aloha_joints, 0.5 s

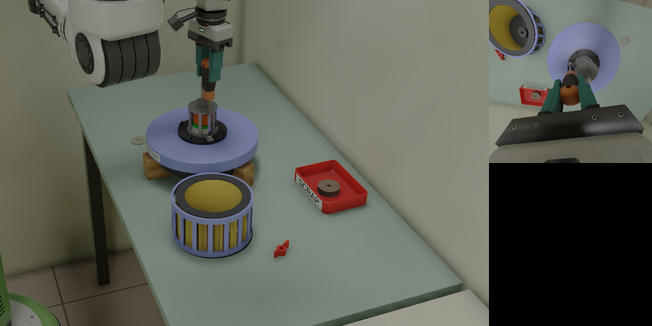R joints -139 85 90 100 -87 -93 -19, 348 449 281, -2 -4 -100, -84 54 0, 31. Torso joints 480. Base. Camera 760 -981 998, -18 82 -54, 97 24 3
[-2.418, 1.491, 1.570, 1.745, -1.510, -1.622, -0.332, 0.32, 0.480, 0.000, 0.000, 0.000]

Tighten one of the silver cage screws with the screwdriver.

[-2.420, 1.511, 1.602, 1.769, -1.484, -1.574, 0.803, 0.23, 0.485, 0.000, 0.000, 0.000]
